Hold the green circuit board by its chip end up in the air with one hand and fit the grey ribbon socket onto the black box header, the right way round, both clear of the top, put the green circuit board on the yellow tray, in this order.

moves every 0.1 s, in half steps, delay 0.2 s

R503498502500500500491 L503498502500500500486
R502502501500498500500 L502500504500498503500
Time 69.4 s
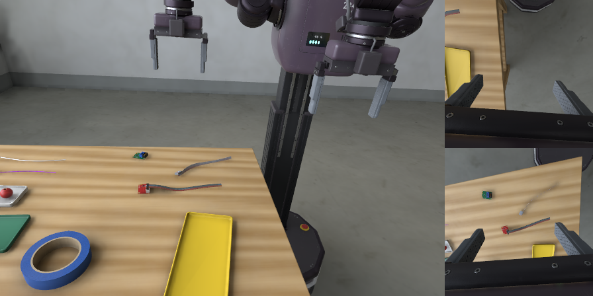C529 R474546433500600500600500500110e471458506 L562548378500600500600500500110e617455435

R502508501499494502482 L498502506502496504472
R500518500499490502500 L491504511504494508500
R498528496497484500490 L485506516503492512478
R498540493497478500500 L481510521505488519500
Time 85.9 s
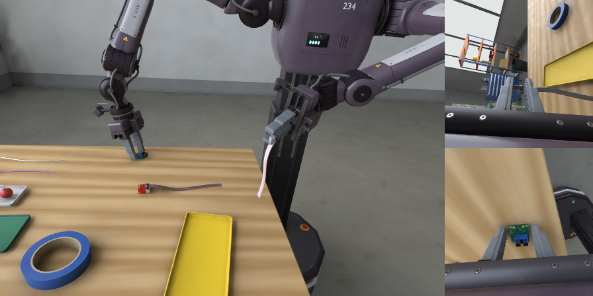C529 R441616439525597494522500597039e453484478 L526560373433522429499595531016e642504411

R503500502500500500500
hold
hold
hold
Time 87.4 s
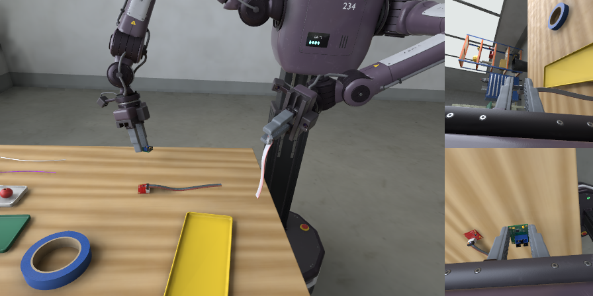C529 R448604428524595480519515597029e456475481 L525560373433522429499595531016e642505411

R562456419463494504500 L499498502
R562456419463492501500 L498500503
R562454419463492501500 L496498502
R562454419462494503500 L496498502499500502500
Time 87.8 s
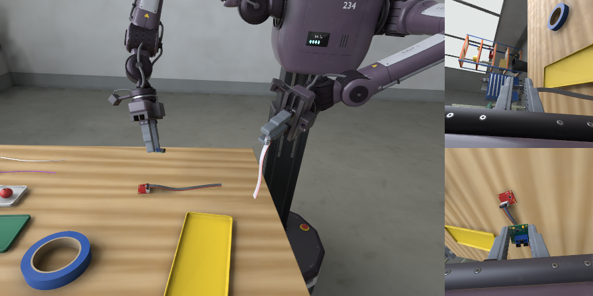C529 R462595410523587456513542590029e457471484 L524560373433522429499595531016e640505411

R564454420462494503500 L496498502
R562452422463494504500
R562452422463494504500 L499498502
R564452423465494502500 L498500503
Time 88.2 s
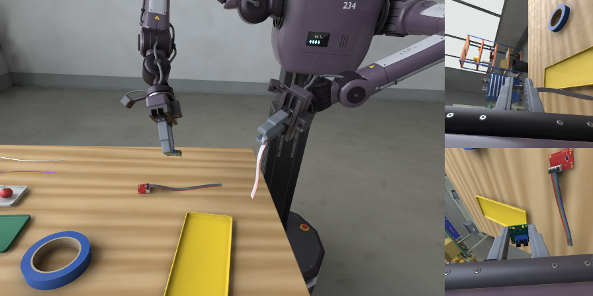C529 R475585391524572435508566575029e455476487 L523560373433521429499595530016e639505411

R564452423463494501500 L496500502
R562450422462494503500 L494498501
R562452426463494504500 L490498500
R562456439469494503500 L484500497502500501500
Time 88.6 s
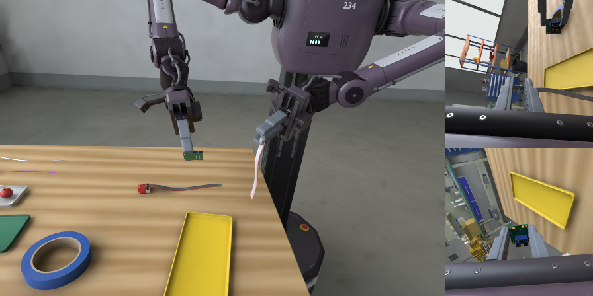C529 R489575373527552419503584555029e452487485 L522560373433521429498595530016e638506411

R561460456473494502500 L480500497
R557470479480496502500 L479500494e473500499
R552478498489498501500 L478500495e467492499
R542484511494500501500 L483498496e475496503
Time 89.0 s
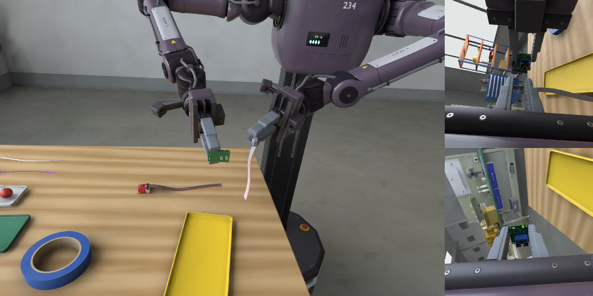C529 R502565361529533410499594534029e449505482 L517561371432522430498595531016e635507411

R530490517 L491498498
R516496512 L497500500
R506498505
hold
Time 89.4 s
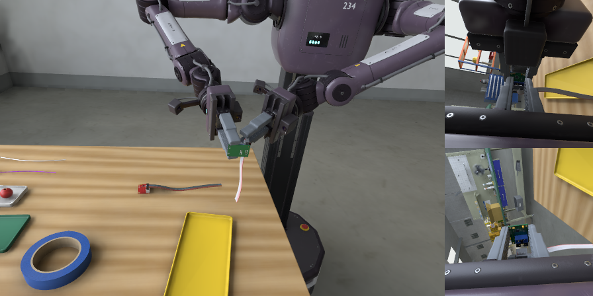C529 R510563362529530409499595531029e449510482 L514561370432522429498595531016e631506411

L503498502
hold
hold
R502498504
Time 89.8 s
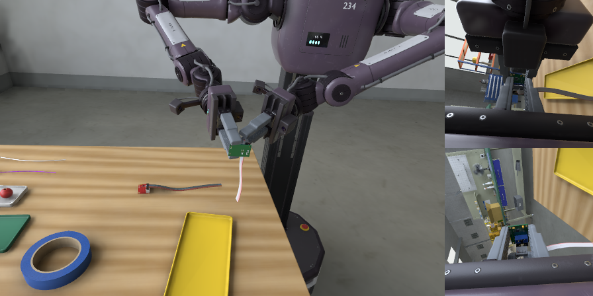C529 R510563362529530409499595531029e449510482 L513561370432522430498595531016e630506411

hold
hold
L503500500496498499500
L503500500491498498500
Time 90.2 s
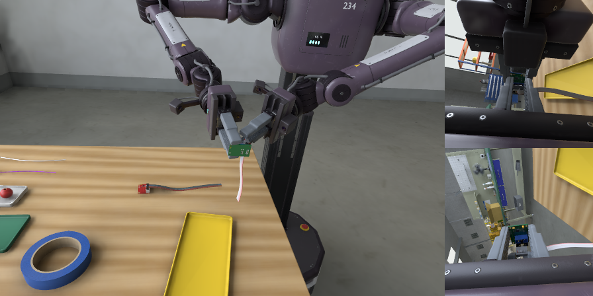C529 R510563362529530409499595531029e449509482 L513561370432522430498595531016e630506411

L503502500491498498500
L504502498496496499500
L504500498
L502498497
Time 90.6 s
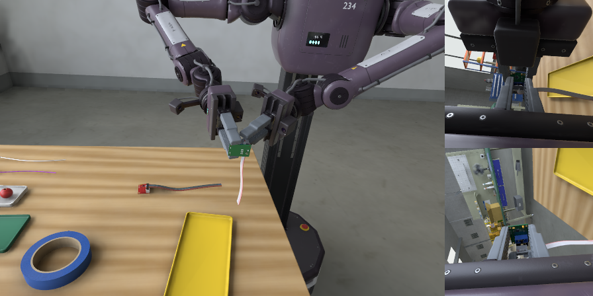C529 R510563362529530409499595531029e449509482 L514562369434519427499597526016e628506412

hold
L503500500498500499500
L503500500
L503498500
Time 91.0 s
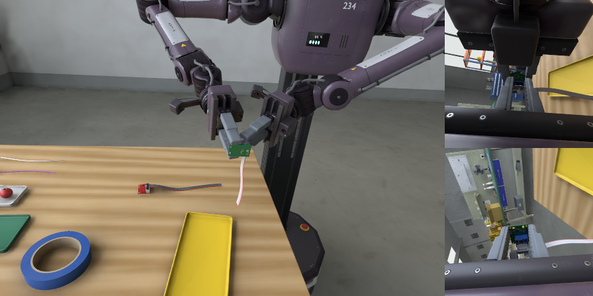C529 R510563362529530409499595531029e449510482 L514562369434519427499596526016e628506412

R502498504
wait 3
L503498500499500502512
hold
hold
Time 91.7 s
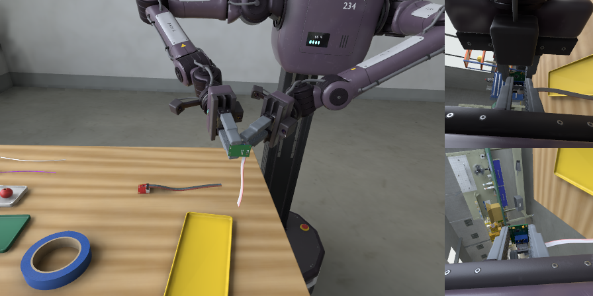C529 R510563362529530409499595531029e449510482 L514562369434519427499597526016e628506412

hold
hold
hold
L502498504
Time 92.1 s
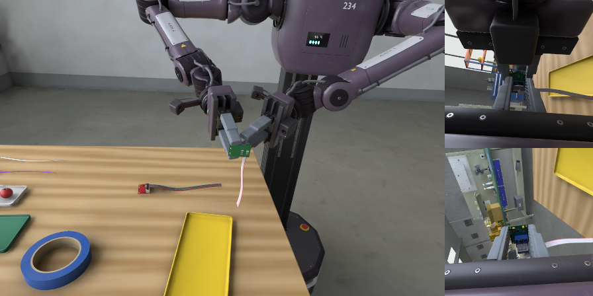C529 R510563362529530409499595531029e449510482 L514562368434518427499597525027e628506412

L505498507503500502500
L511496509509502505503
L520494511514506508500
L524494512518508512500
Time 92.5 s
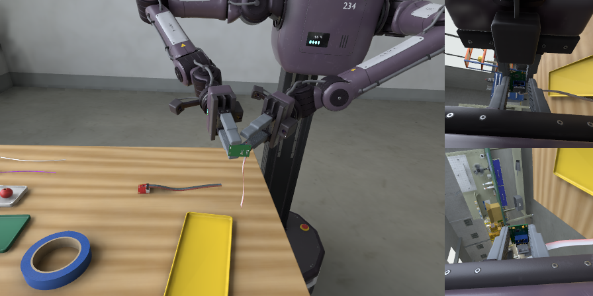C529 R510563362529530409499595531029e449509482 L514562368434518427499597526028e628506412

L522496510524508514500
L517496508527508514500
L512498504529510515500
L509496502529510518503
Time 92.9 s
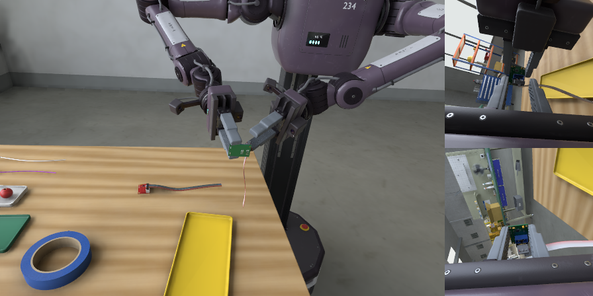C529 R510563362529530409499595531029e449509482 L518561370429523433492591540031e637506411

L510496500531510519500
L510496500531510519504
L510498500529510518500
L507498501529510518500
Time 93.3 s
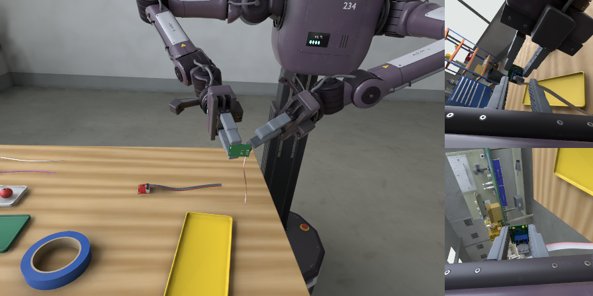C529 R510563362529530409499595531029e449509482 L520561370421527445484578561031e645509412

L505498497532510518500
L505500497532510518500
L505500497529510518500
L505500497529512518503
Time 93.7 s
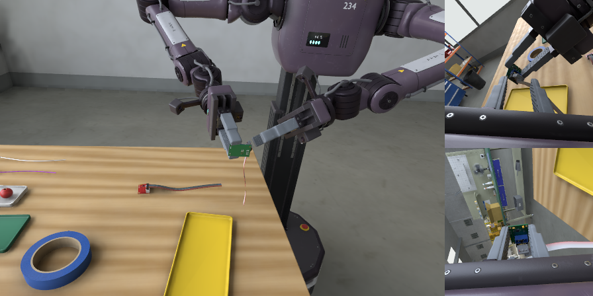C529 R510563362529530409499595531029e449509482 L521561370414527456480561576035e651512413

L507500495529510518500
L505500497529510518500
L502500497529510518500
L502500497529510518500
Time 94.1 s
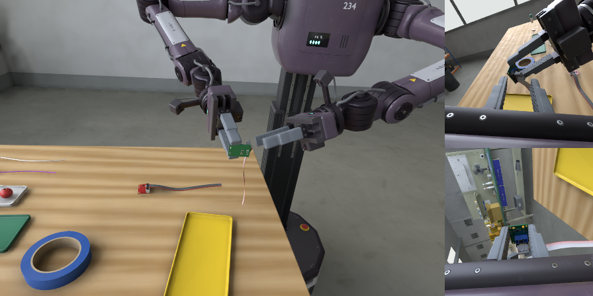C529 R510563362529530409499595531029e449509482 L522561368407523471480536591035e653517414

L501500498531510519500
L501502498532510518500
L500502497529510518500
L500500497529510518500
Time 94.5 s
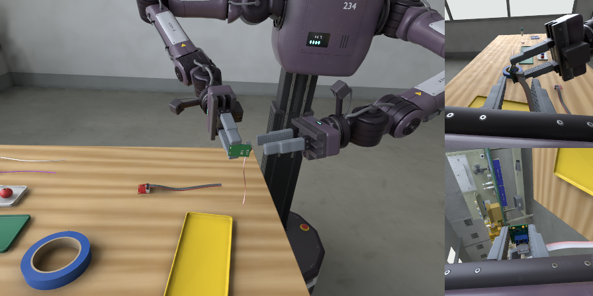C529 R510563362529530409499595531029e449509482 L522562367403515483484510598038e653524415

L496498499529510518500
L490496497526508516500
L484496497520506511500
L483496499512504507500
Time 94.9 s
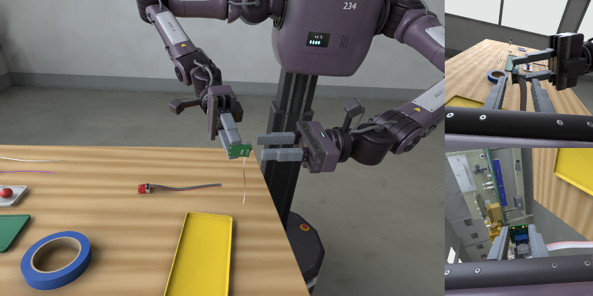C529 R510563362529530409499595531029e449509482 L521562366400504493493485599038e649532417

L482496501
L483496502502500501500
L488496503
L493498502
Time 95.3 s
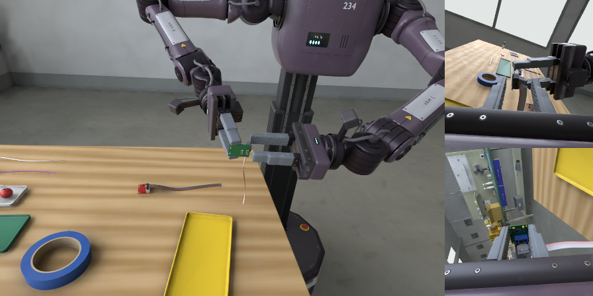C529 R510563362529530409499595531029e449509482 L517562365400499497497475597038e643535417

hold
hold
hold
L503498502500500500490
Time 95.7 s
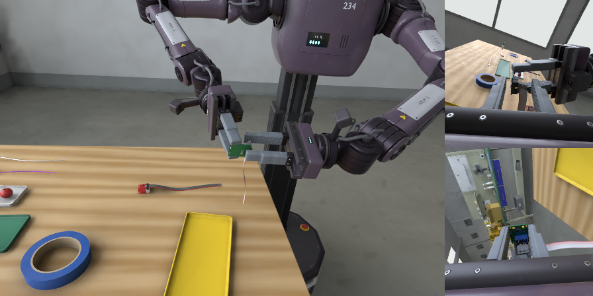C529 R510563362529530409499595531029e449509482 L515562365400499497497474597038e641535417

hold
hold
hold
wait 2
L502498501
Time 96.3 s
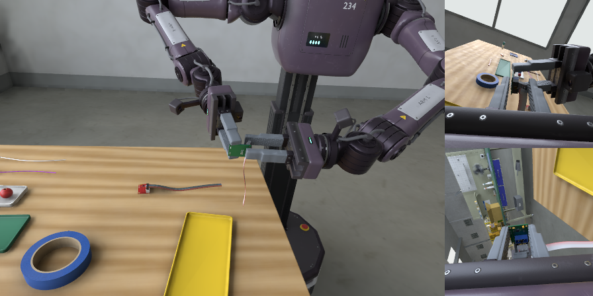C529 R510563362529530409499595531029e449509482 L515562365400499497497474597028e641535417

hold
L503498500
hold
L502498501
L500498500
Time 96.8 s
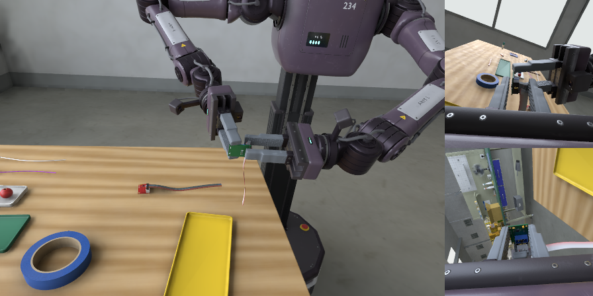C529 R510563362529530409499595531029e449509482 L515562365400499497497474597028e640535417

L499498502
L499498502
L499498502
L499498502
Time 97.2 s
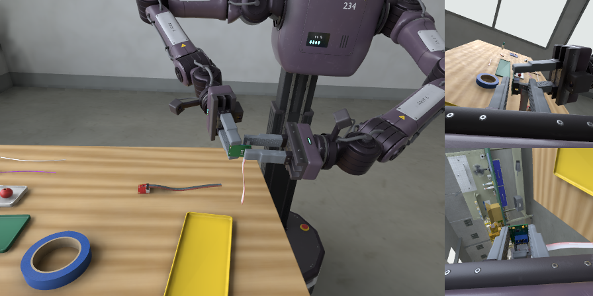C529 R510563362529530409499595531029e449510482 L514562365400499497497474597028e640535417

hold
hold
hold
L503500502499498502471
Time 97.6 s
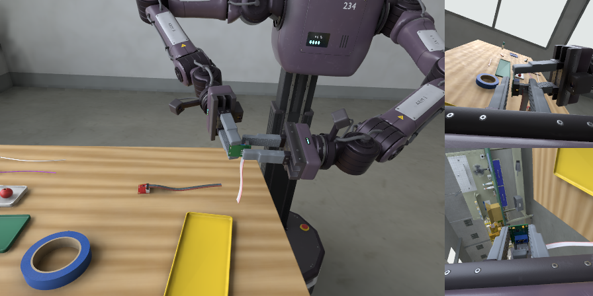C529 R510563362529530409499595531029e449509482 L513562365400499497497474597028e639536417

L502500504
hold
hold
hold
hold
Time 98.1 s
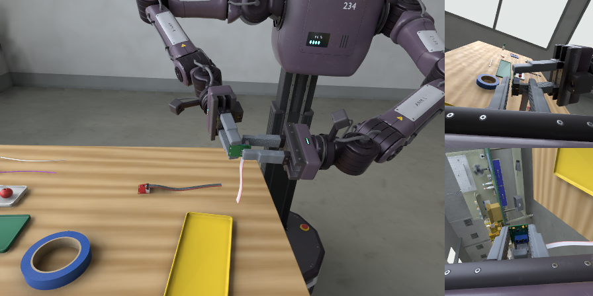C529 R510563362529530409499595531029e449509482 L513562365400498496497475597024e639536417

L502498504
hold
hold
L503498502
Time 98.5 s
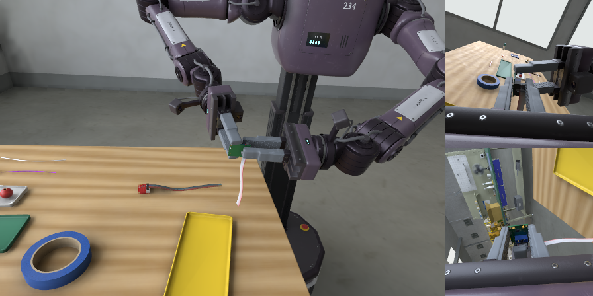C529 R510563363529530409499595531029e449509482 L513562364400498496497475597018e639536417

hold
hold
hold
hold
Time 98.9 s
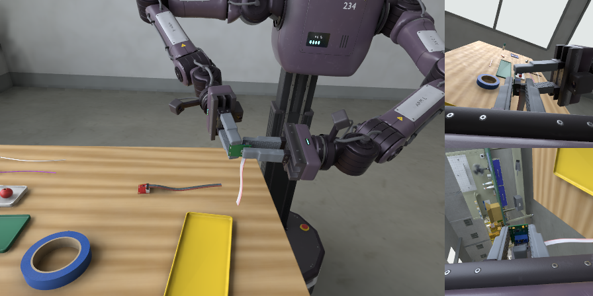C529 R510563363529530409499595531029e449509482 L513562364400498496497474597018e639536417

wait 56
L502498504500500500511
hold
hold
hold
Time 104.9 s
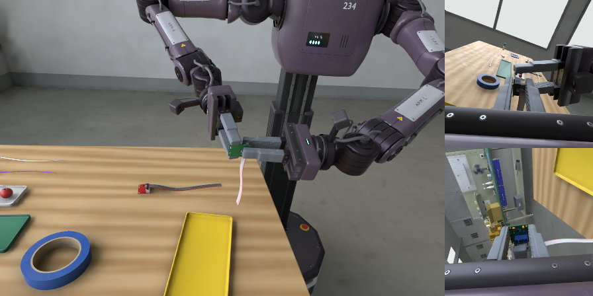C529 R510563363529530409499595531029e449509482 L513562364400498496497474597018e639536417

hold
hold
L502498501498502499500
L503500502499502494500
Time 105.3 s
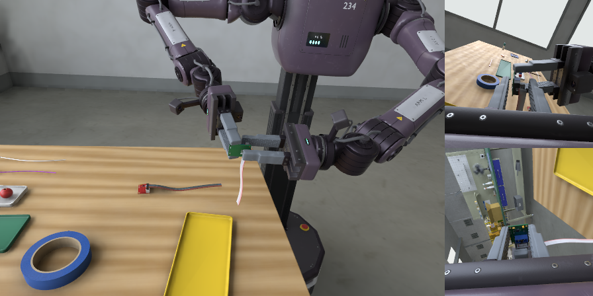C529 R510563362529530409499595531029e449509482 L513562365400498496497474597029e639536417

L502506504500502490500
L501512506501506483500
L500518510500508477500
L500524510502508476500
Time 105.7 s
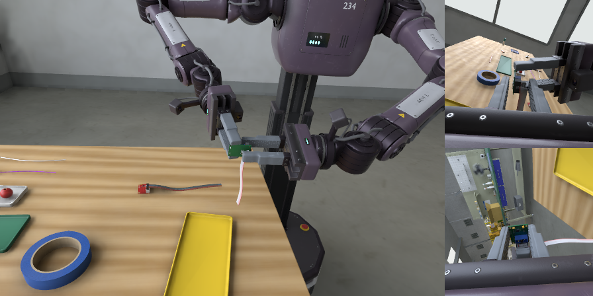C529 R510563362529530409499595531029e449509482 L513564365400504498497474597029e639534417

L500530510502506478500
L499530507500504484500
L499530504499502492500
L501524493
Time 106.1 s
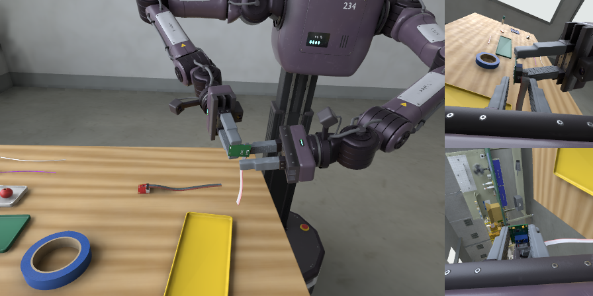C529 R510563362529530409499595531029e449509482 L513569366402520503498474596029e637528414

L504520483
L504512473
L507510472
L513508480
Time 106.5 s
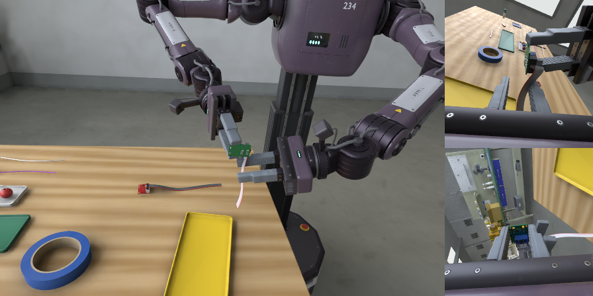C529 R510563362529530409499595531029e449509482 L512575363403523504498474597029e632529415

L520508491
L532504502
L542500508
L548494508
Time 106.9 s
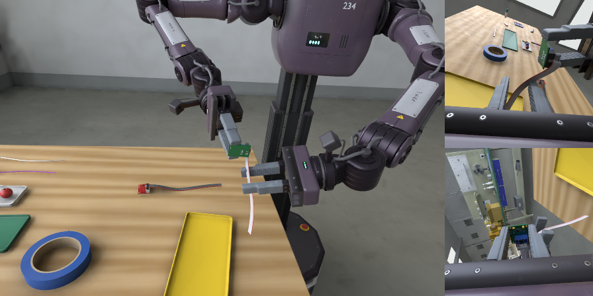C529 R510563362529530409499595531029e449509482 L515578359403523504498474597029e629531416

L553490507501502498500
R500498500501504496500 L565484508
R498500496500508490500 L574480510503500500500
R498500493503512484500 L581478511506498499500
